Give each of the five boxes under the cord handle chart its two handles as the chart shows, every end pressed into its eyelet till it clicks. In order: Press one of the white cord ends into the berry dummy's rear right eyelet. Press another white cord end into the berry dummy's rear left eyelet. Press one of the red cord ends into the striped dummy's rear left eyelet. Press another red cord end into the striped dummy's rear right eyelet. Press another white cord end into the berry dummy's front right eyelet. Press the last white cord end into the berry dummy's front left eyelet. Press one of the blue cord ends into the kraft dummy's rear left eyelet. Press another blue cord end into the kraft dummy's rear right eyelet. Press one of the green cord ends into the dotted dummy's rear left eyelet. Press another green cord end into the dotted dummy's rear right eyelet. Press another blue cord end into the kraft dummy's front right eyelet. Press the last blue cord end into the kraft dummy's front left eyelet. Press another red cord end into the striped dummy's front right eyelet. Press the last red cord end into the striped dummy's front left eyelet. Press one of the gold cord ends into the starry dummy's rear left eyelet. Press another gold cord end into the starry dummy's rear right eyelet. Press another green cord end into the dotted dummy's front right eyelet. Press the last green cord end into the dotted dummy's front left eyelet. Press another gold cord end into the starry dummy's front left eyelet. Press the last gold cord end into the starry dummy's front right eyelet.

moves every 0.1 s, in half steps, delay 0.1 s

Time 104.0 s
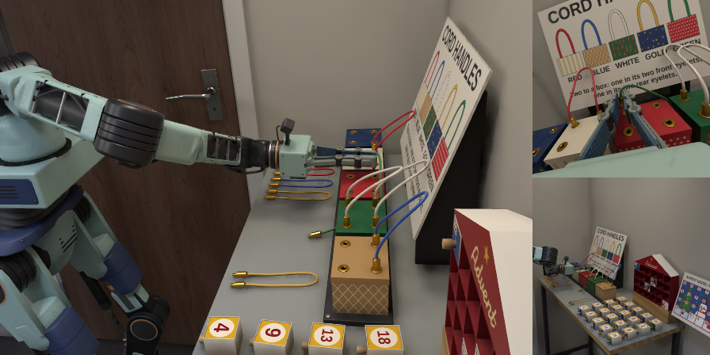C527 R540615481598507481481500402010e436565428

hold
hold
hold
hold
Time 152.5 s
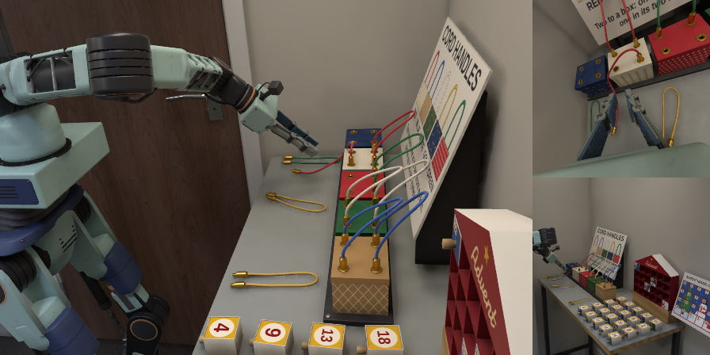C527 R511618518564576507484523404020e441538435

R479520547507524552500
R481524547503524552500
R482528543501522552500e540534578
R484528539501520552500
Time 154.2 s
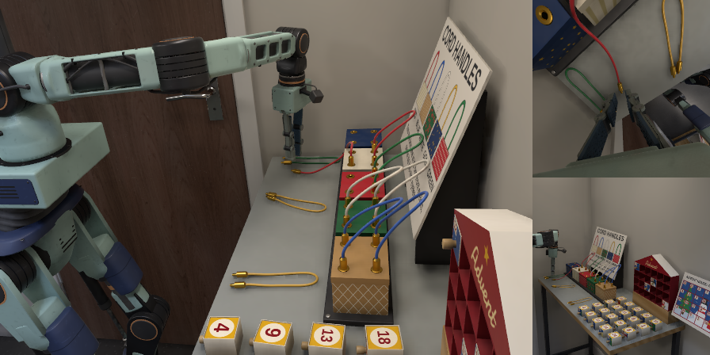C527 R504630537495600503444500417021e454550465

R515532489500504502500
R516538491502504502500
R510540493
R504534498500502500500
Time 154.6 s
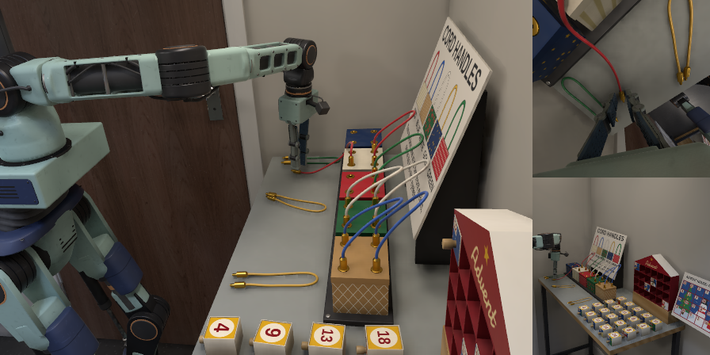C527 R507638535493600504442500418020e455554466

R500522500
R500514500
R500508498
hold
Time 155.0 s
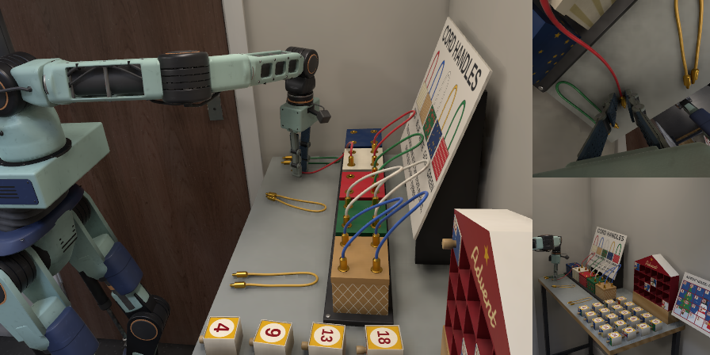C527 R507641535494600504442500419020e455556467

hold
R500504500500500500490
R500504500500500500490
R500504500500500500490
R500504500500500500486
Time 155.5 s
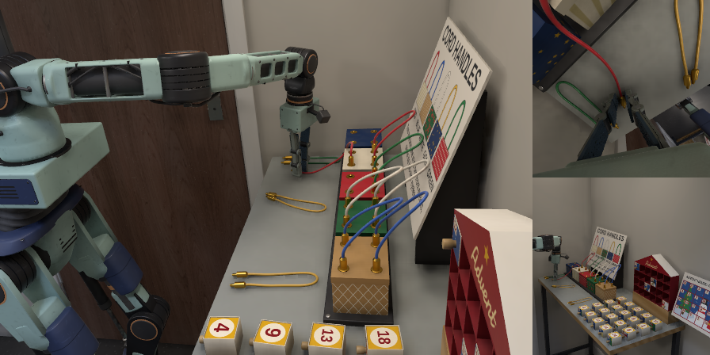C527 R507641535494600504442500419011e455556466

hold
hold
hold
hold
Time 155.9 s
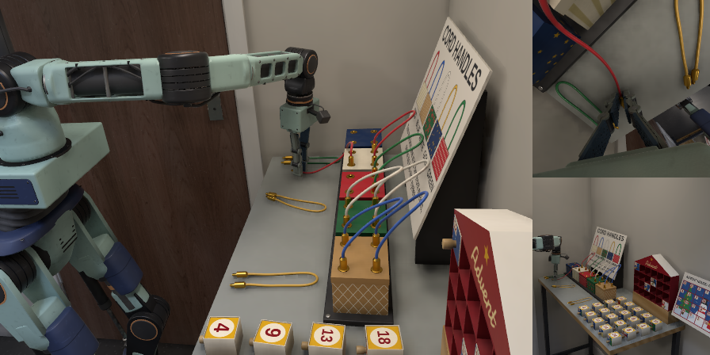C527 R507641535494600504442500419010e455556466

hold
hold
R500486498498498496500e502496492
R500464494494494492500
R500436492487488481500
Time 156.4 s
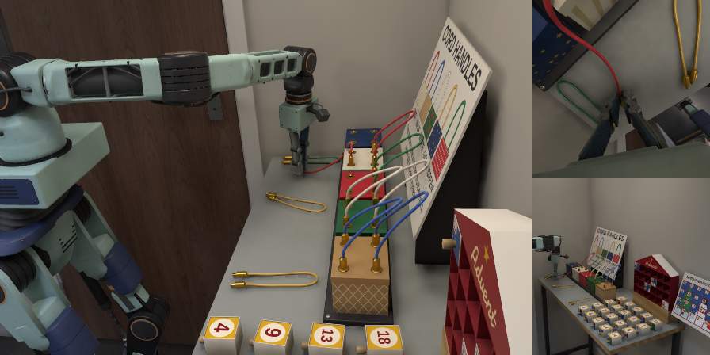C527 R507638534497600502443500418010e455554465

R497418490480480469500
R497410488478476461500
R497408486478474459500e483418483
R497404486480474457500e477420479
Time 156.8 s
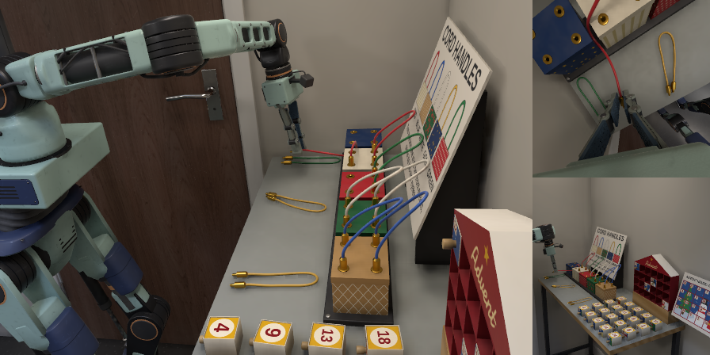C527 R507619532525596489458500409010e452536461

R497406486484474457500e473422477
R503408484486474457500e467422474
R513410479488474457500e464432470
R531424472490476457500e464450462
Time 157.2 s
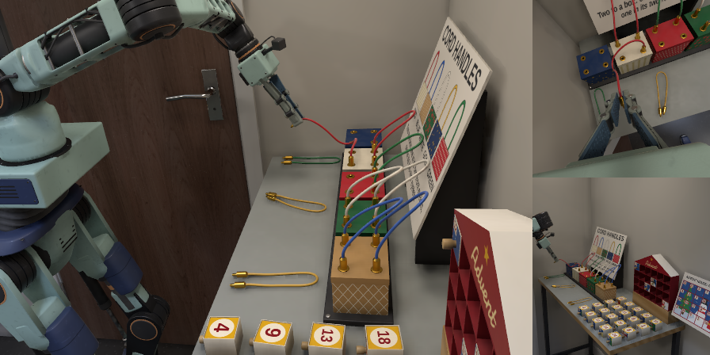C527 R507599528557581487477501403010e445520455

R550438465491476452500e465468454
R568466462495476452500e475496447
R580488462497474452500e485524443
R584512459499474452500e492556436
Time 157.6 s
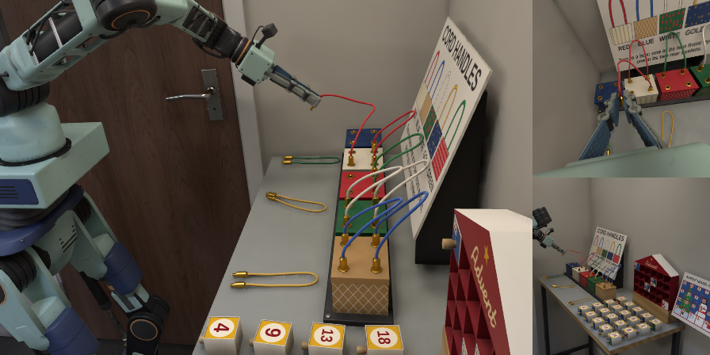C527 R521590520583555496496500400010e439518445

R580530462501474452500e498586434
R558554469505474454500
R537578480507476454500
R515584489508478460500
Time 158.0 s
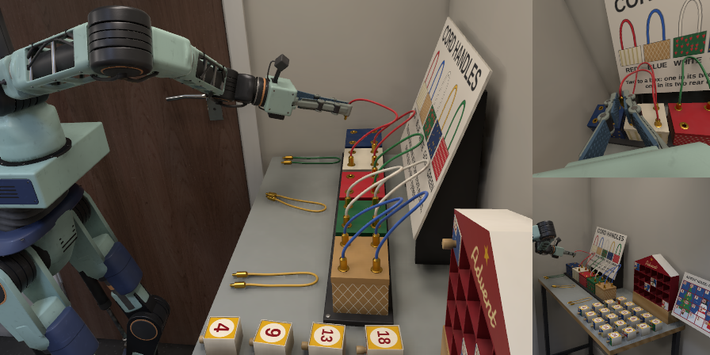C527 R534600513596524514515500401010e439541432

R504574496506482466500
R498558498505488478500
R498544498
R500526500
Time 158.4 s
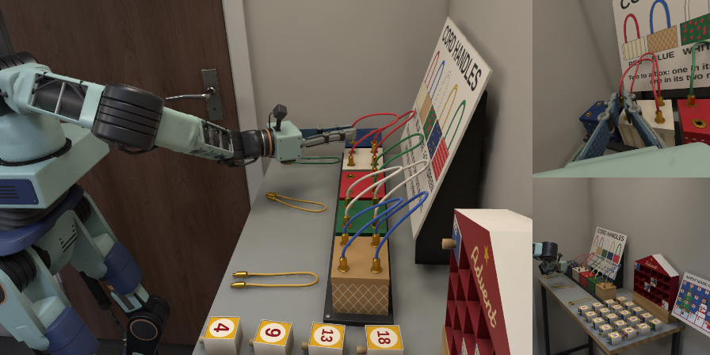C527 R534613513597507524524500403010e437561428

R500514500
R502506500
hold
R500502500
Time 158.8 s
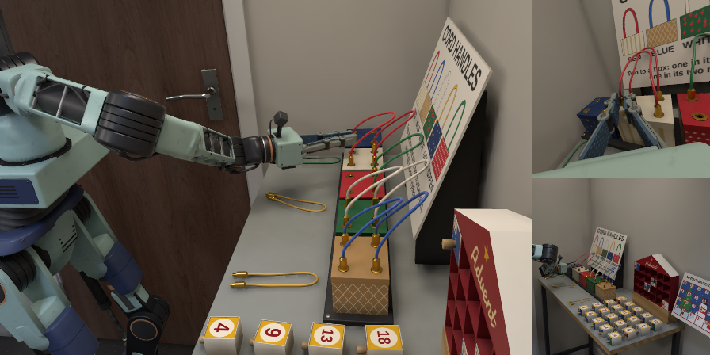C527 R535615513597507524524500403010e437562429

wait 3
R500502500
R498506500
R498512500
R500514500
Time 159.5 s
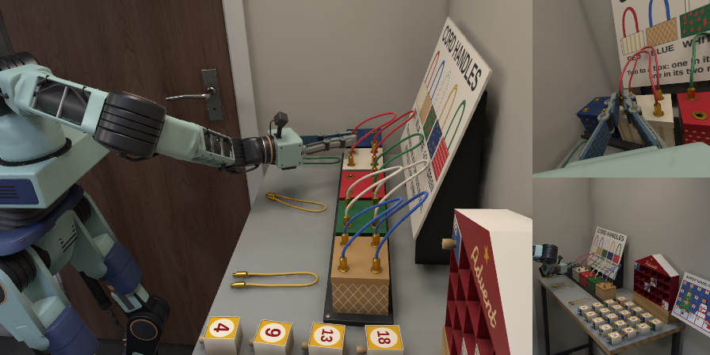C527 R534616513597508524524500403010e437563429

R500516500
R500518500
R500518498
R500516500
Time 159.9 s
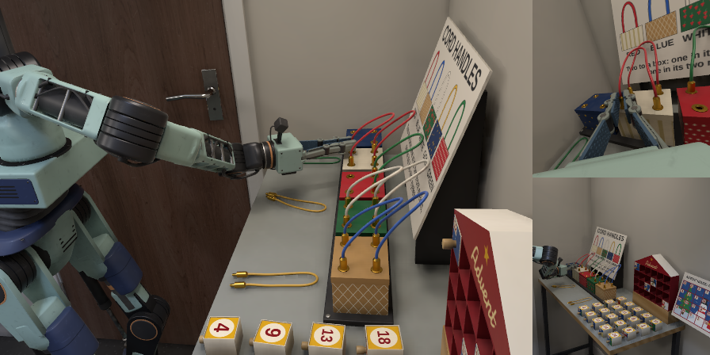C527 R534619513597507524524500403010e437566429

R500520500
R500524500
hold
R502522498
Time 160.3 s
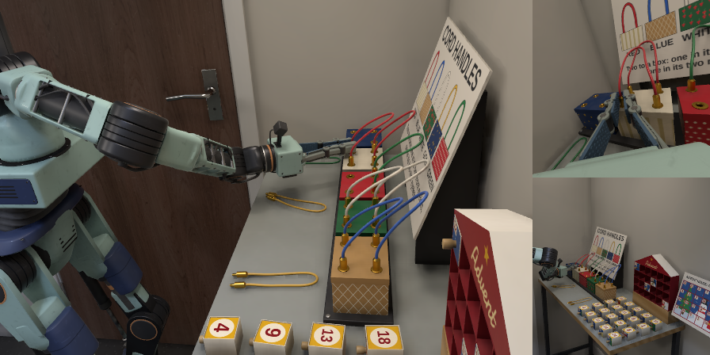C527 R534620513597505524524500403010e437568430

hold
hold
R502514498
R500506498
R500502498
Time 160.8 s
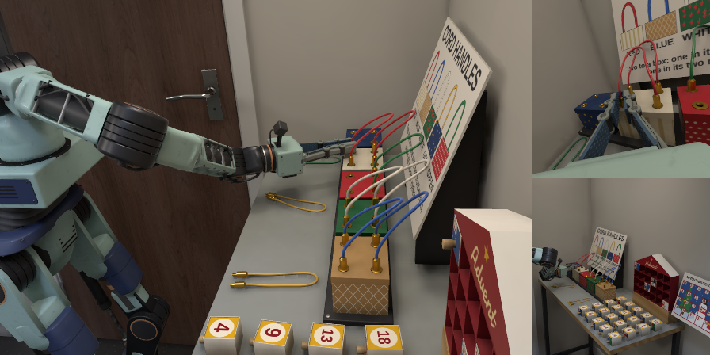C527 R534620513597506524524500403010e437567429

R500498498500500502500
R500496498
hold
hold
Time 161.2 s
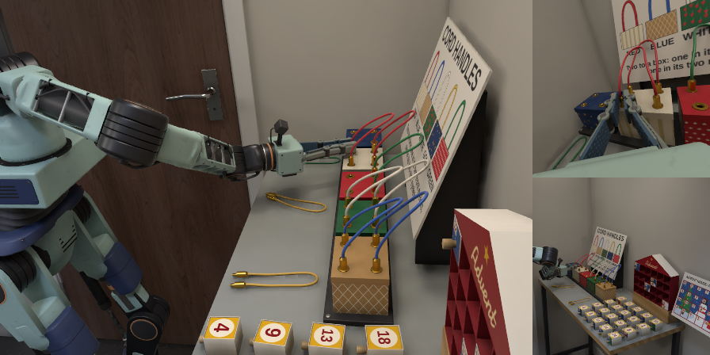C527 R534620513597507524524500403010e437566429

R500500498
R500502498500500500510
R500504498
hold
hold
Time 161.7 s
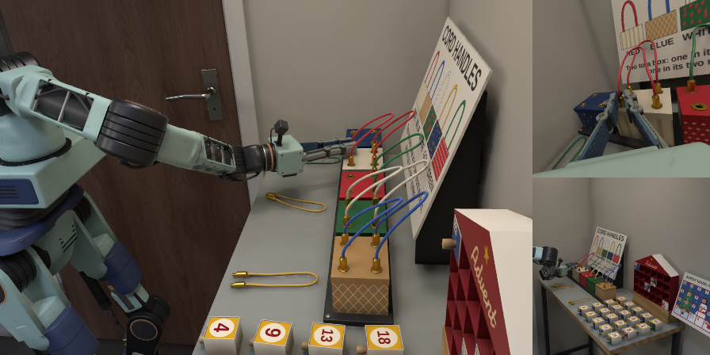C527 R534620512597507524524500403021e437566429

hold
hold
hold
R482492497500502504500
R466486494499504510500e495468488
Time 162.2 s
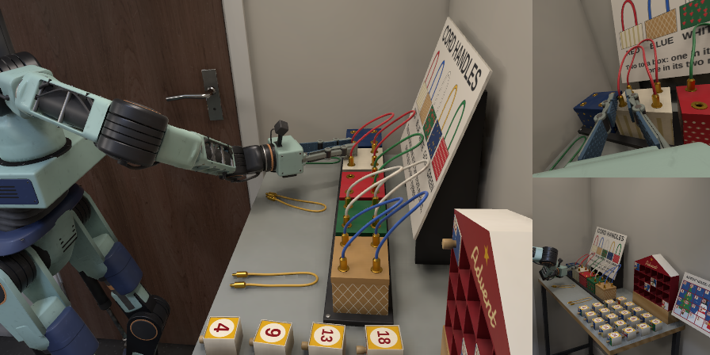C527 R533620513597508524524500403021e437565428

R457480490495512522500e502442494
R454484493492518538500
R446490497493522548500
R442494497493524552500
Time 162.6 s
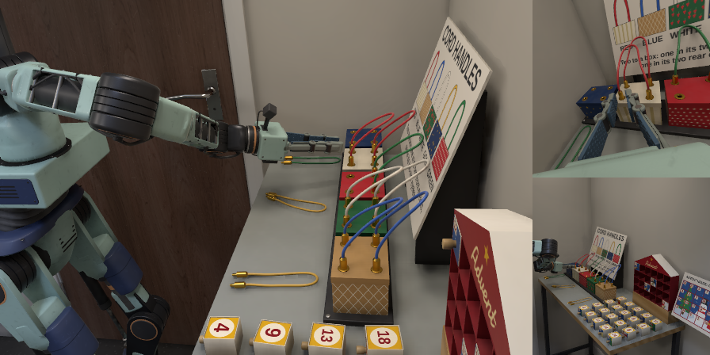C527 R523616511594533512512501401021e438550429

R442500499495524552500
R442504499497524554500
R444508499501526554500
R446508497503526554500
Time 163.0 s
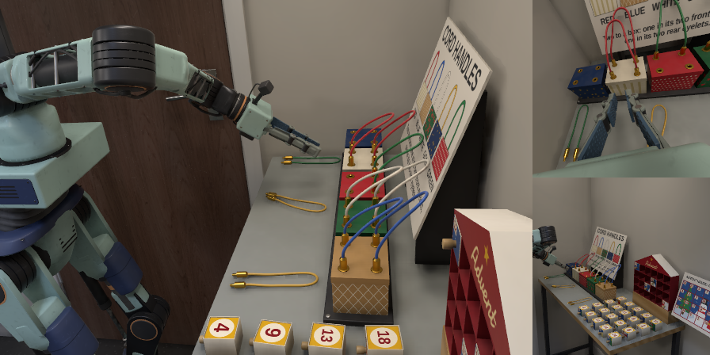C527 R510617510575566496493501400021e440536435

R446512499505524554500
R448514497507524554500
R450518497511526553500e506508506
R452522497513526553500e506524498
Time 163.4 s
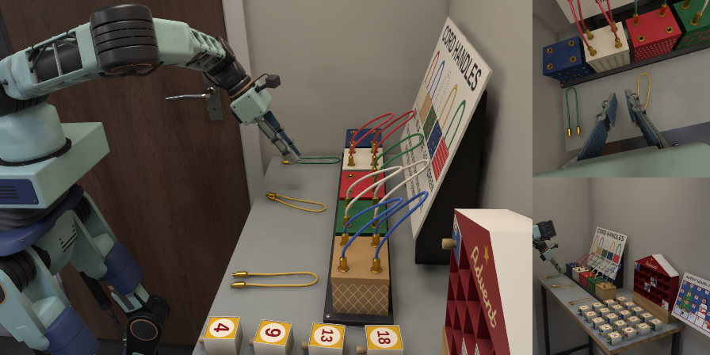C527 R499620510543590489475501403021e441532437

R454528497515524551500e506536494
R458530496517524549500e506542494
R466528496516522541500
R474524497514516531500
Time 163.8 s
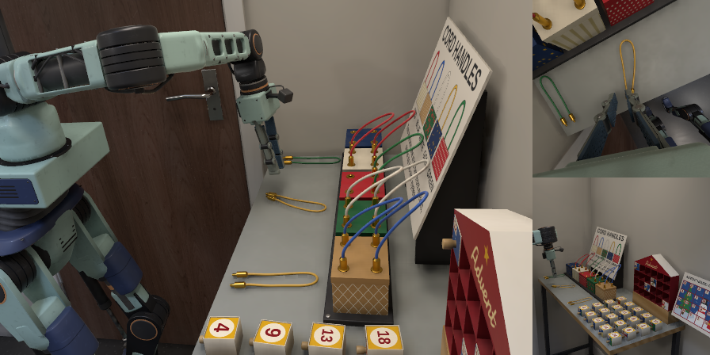C527 R490626509508600497458500409021e442541436

R482516497511510521500
R488512499507508516500
R492508498505506510500
R496504498
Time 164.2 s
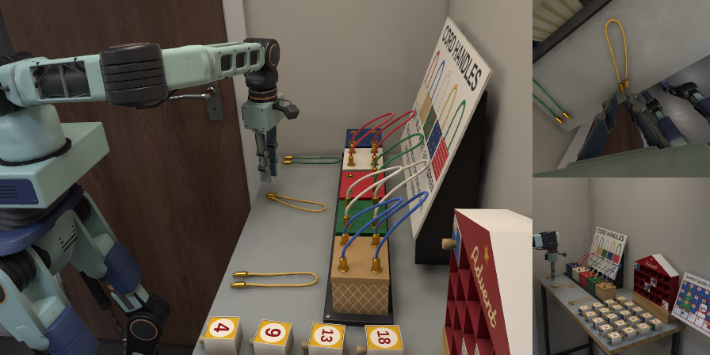C527 R487629509495600503452500412021e442545435

R498502498500502502500
R500502500500500502500
hold
R500500500
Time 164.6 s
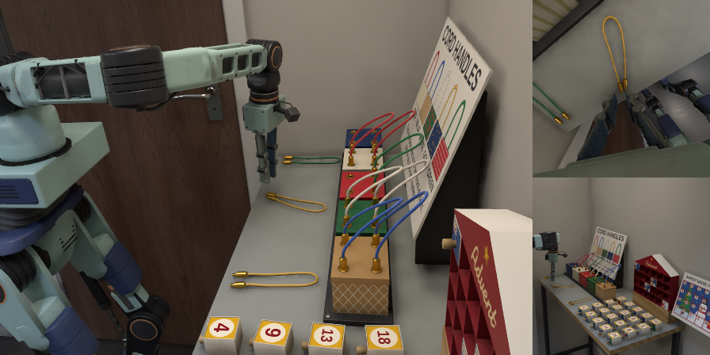C527 R487629508494600503452500412021e442545435

hold
hold
R516506491500500500491
R533514482
R549522473500498500500e504522504
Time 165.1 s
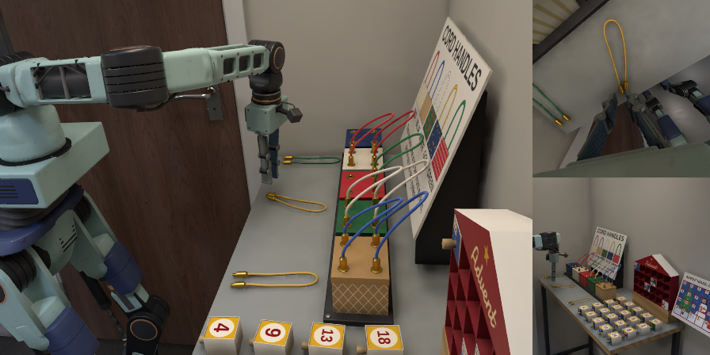C527 R490630506494600503452500412013e442546435

R554528469e504528504
R545536476500498498500
R527540486500498498500
R512534495
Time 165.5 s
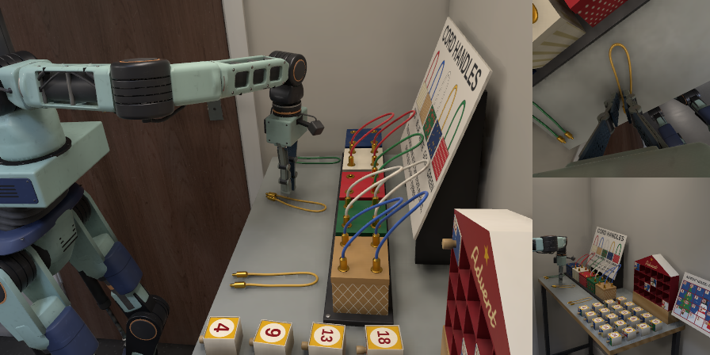C527 R499638501493600503453500412012e443552437

R502522498
R500510500
hold
R500500500
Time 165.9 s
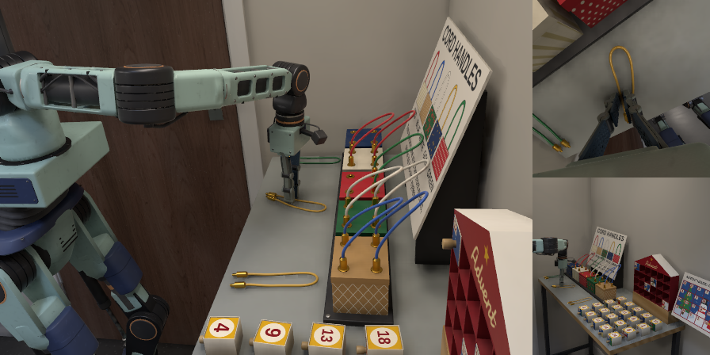C527 R499641501494600503454500411012e444553437

R500500500500500500497
hold
hold
hold
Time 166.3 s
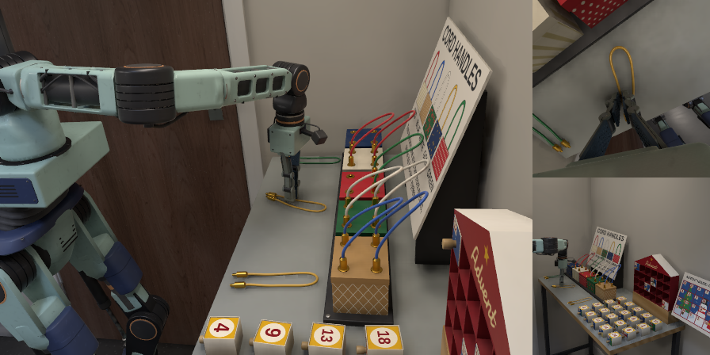C527 R499641501494600503454500411007e444553437

hold
R502500506
R507500514
R511500521
R513500523
R511500521
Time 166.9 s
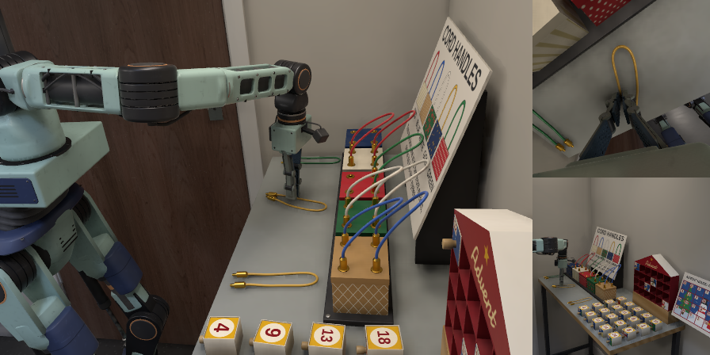C527 R501641504494600503454500411007e446553441

R507498518500500500513
R502486508
R496470504
R478460509500494498500e493482488
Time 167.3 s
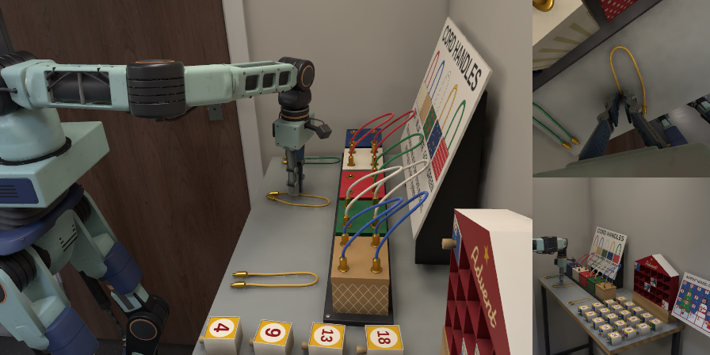C527 R502639507494600503453500411020e447552443

R459458516500490500500
R449466519500490500500
R453476519500490500500
R463488514500492502500
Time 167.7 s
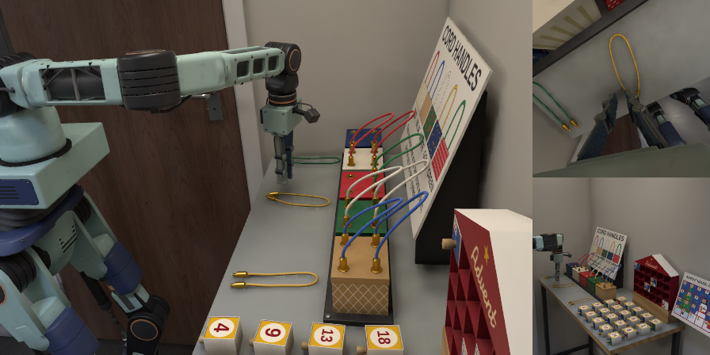C527 R494631511495600503459500409020e445547440

R476492509500496502500
R486496507
R492496504
hold
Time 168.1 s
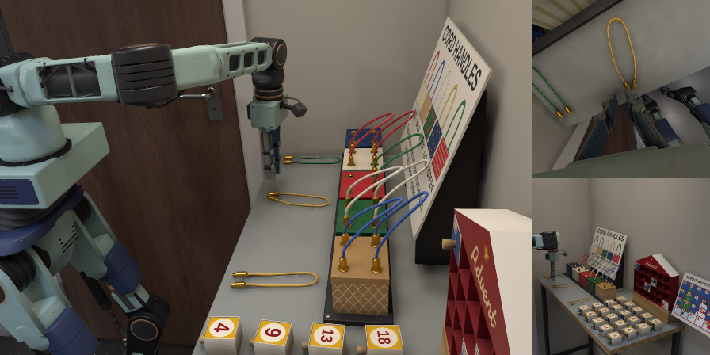C527 R489629513494600503462500408020e444546439

R498500500500498500500
hold
hold
hold
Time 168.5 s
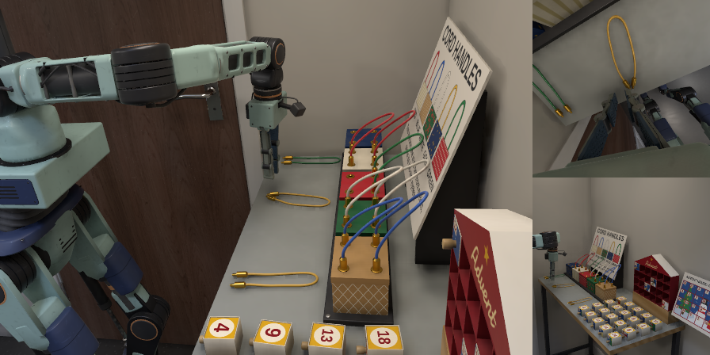C527 R489629513494600502463500407020e444546439

R510510493500484502500e502514502
R519522487500466502500e504524504
R525532485500452500500e506526508
R525534483500450500500
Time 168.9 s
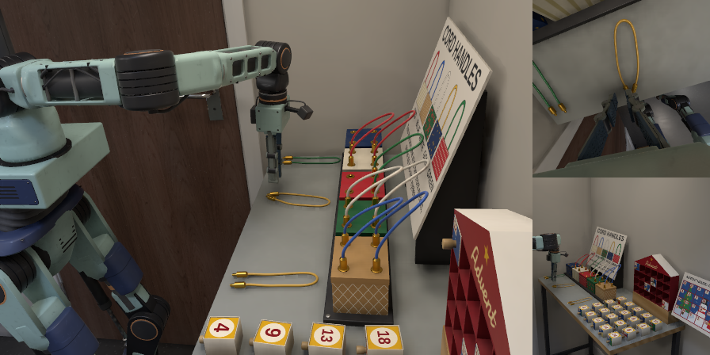C527 R492633511493600501484500401020e445550440

R515536489500466500500
R508532496500484500500
R498524498
R492514498
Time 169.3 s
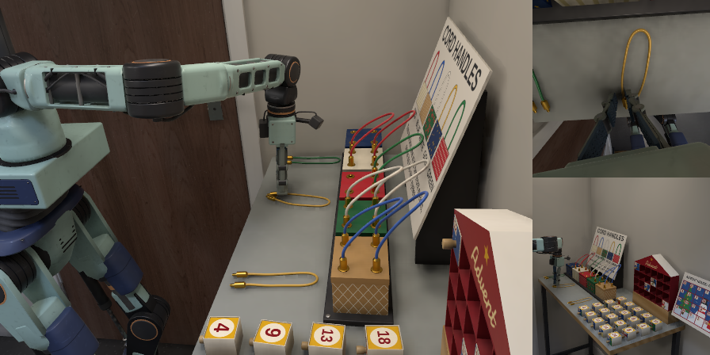C527 R494640509492600500501500400020e446553441

R488506499
R488502501
R492500500
R496500500
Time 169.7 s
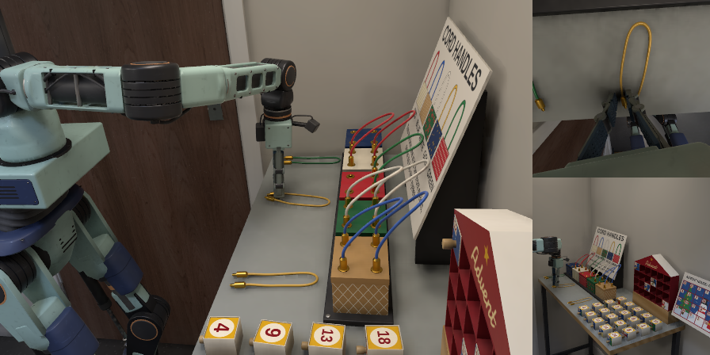C527 R492641509492600500500500400020e445553440

hold
hold
hold
hold
R500502498
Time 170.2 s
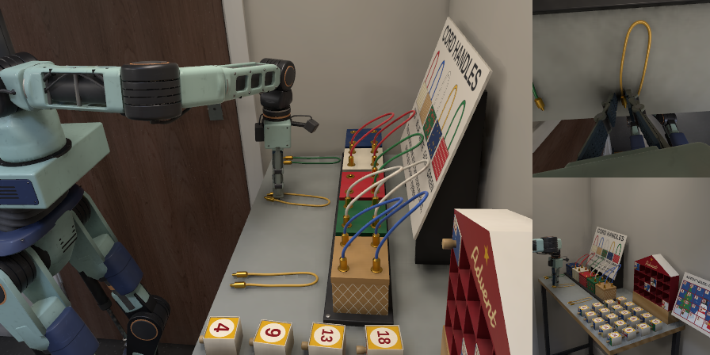C527 R491641509492600500500500400020e445553440

R500504498
hold
R500504500500502500480
hold
